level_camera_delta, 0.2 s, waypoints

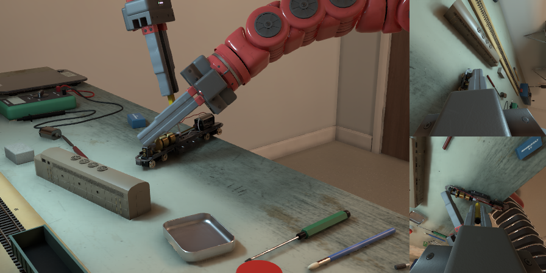R -62 187 797, 20 97 -13, 38 4 93, 10. L -91 240 712, -77 57 -27, -61 -78 11, 0. Camera 1140, -1 32 95, 100 3 0

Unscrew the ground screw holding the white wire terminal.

R502503500499496500491 L500501500500500500500
